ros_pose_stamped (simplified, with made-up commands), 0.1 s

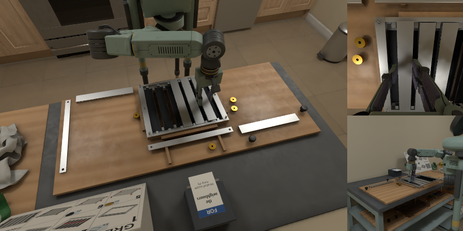R 577 67 937, 4 0 -100, 0 -100 0, 33. Base. Camera 1026 -164 1556, -54 12 -84, 24 97 -1
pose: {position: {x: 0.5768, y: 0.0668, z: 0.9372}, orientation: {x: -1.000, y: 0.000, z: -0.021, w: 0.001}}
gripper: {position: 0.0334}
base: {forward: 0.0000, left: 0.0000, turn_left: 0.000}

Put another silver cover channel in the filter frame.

pose: {position: {x: 0.5768, y: 0.0668, z: 0.9312}, orientation: {x: -1.000, y: 0.000, z: -0.002, w: 0.002}}
gripper: {position: 0.0258}
base: {forward: -0.0001, left: 0.0000, turn_left: 0.000}
